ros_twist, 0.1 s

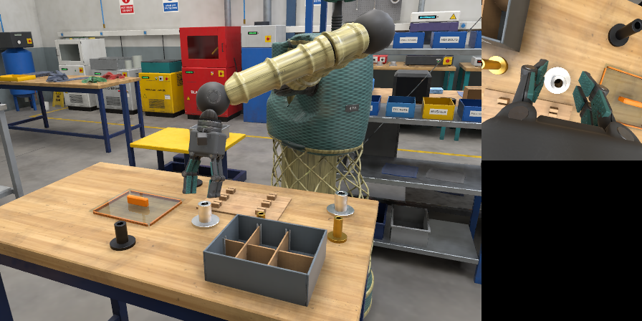R 615 -713 979, 26 -24 -93, -67 -74 0, 58. Base. Camera 1485 -887 1362, -90 29 -33, 31 95 -2

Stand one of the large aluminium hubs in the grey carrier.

twist: {linear: {x: 0.000, y: 0.000, z: 0.000}, angular: {x: 0.00, y: 0.00, z: 0.00}}
gripper: {position: 0.058}
cmd_vel: {linear: {x: 0.000, y: 0.000}, angular: {z: 0.00}}
